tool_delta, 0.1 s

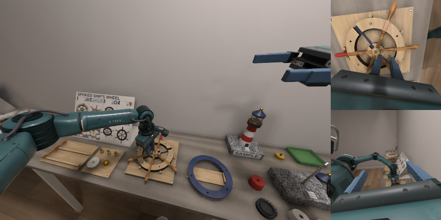R 238 40 260, -98 7 17, 16 -13 98, 110. L -73 449 365, 5 100 -3, -52 0 -85, 23. Base. Camera 525, 0 51 86, 100 0 0

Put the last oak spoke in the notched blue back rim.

R500500500 L459522496501506482500 B500500500
